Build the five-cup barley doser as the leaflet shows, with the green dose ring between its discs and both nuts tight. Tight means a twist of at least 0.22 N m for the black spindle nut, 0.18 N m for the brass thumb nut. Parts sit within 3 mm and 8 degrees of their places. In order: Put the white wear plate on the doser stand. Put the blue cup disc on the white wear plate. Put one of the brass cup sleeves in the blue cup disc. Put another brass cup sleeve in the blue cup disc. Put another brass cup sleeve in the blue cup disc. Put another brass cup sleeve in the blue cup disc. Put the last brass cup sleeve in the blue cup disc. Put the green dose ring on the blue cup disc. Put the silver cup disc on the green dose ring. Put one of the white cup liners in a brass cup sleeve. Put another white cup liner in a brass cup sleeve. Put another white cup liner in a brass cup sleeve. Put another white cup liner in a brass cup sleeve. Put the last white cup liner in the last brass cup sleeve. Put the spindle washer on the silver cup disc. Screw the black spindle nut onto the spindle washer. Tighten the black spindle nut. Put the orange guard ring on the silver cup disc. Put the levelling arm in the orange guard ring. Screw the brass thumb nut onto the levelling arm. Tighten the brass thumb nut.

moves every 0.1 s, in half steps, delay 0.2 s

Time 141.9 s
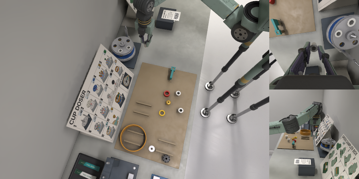C567 R500696403502600499410502543024e567657461

R410508548502498504500e466508458
R440518532e476510472
R466522518
R484516509
R494506501
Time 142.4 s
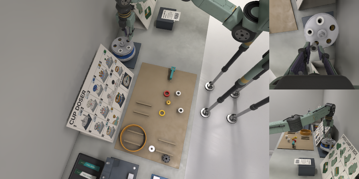C567 R478697416501600500409501542024e558659450

hold
hold
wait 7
R500504500498500499500
R500508500
R500512500
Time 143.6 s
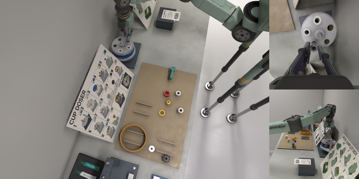C567 R478698416500600500409500542024e558660450

R500512500
R500512500
R500512500
R500512500
R500510500
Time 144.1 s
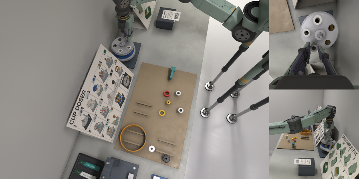C567 R478701416501600499409501542024e558662451

R500510500
R500510500
R500512500
R500512500
R500512500
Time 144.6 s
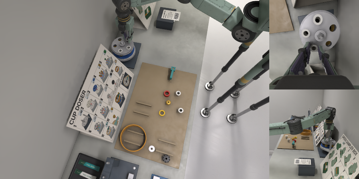C567 R478704416500600499409501542024e558663452

R500512500
R500508500
hold
hold
R500502500500500500510
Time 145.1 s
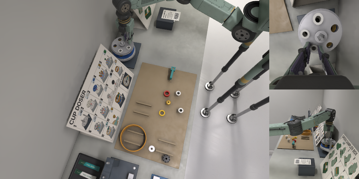C567 R478707416500600499409501542024e558665452

R500502500500500500508
hold
hold
hold
hold
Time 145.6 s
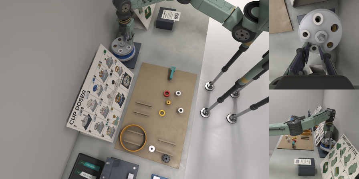C567 R478707416500600499409501542032e558665452

R499484502
R501466498e501476491
R517456490
R536460479
R562472462
